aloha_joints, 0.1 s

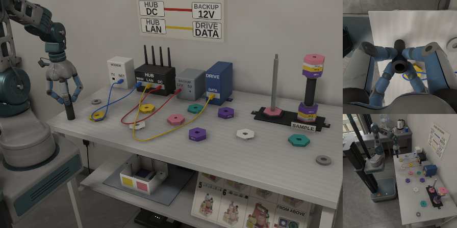R joints -64 54 -1 135 0 46 54, 392 194 885, -1 0 -100, 72 -70 0, 21, tips 0 -20 155, 19 0 156, 0 20 156, -21 0 155. Torso joints 546. Base. Camera -444 -808 1442, 75 48 -47, 50 -86 -7
[-1.110, 0.937, -0.009, 2.350, 0.001, 0.807, 0.941, 0.13, 0.000, -0.020, 0.155, 0.019, 0.000, 0.156, 0.000, 0.020, 0.156, -0.021, 0.000, 0.155, 0.546, 0.000, 0.000, 0.000]

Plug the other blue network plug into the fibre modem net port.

[-1.110, 0.938, -0.010, 2.351, 0.000, 0.807, 0.941, 0.04, 0.000, -0.002, 0.145, -0.011, 0.000, 0.137, 0.000, -0.009, 0.137, 0.008, 0.000, 0.137, 0.546, 0.000, 0.000, 0.000]
